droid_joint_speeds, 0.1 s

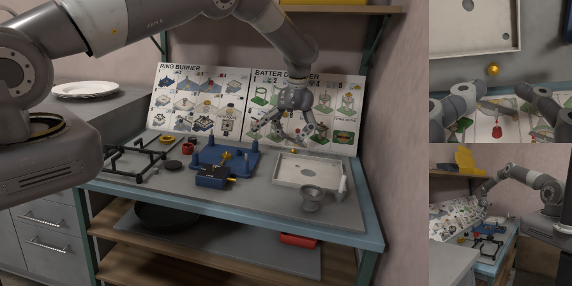R joints 11 65 16 55 -31 65 -128, 820 -35 866, 12 5 -99, -38 93 0, 34, tips 0 -29 176, 30 125 157, 0 28 178, -30 125 157. Torso joints 770. Base. Camera -9 -561 1231, 61 69 -39, 75 -66 2

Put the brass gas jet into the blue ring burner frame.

[0.11, 0.05, 0.06, 0.06, 0.08, -0.23, 0.00, 0.78, 0.000, 0.000, 0.000, 0.000, 0.000, 0.000, 0.000, 0.000, 0.000, 0.000, 0.000, 0.000, 0.001, 0.000, 0.000, 0.00]
